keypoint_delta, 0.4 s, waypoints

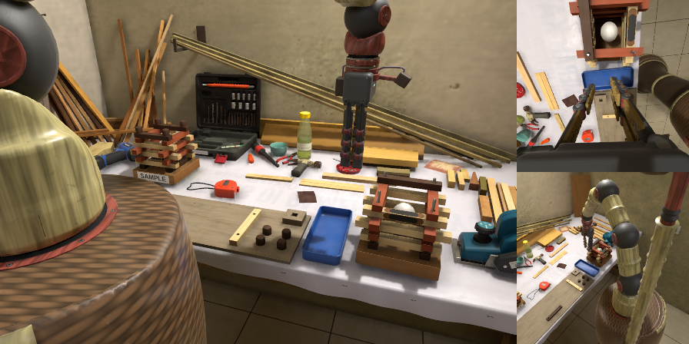R 198 291 748, -1 100 1, -40 0 -92, 33. Base. Camera 503, -1 40 92, 100 3 0

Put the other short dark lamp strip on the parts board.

R619508482501500499501501499 B500500500
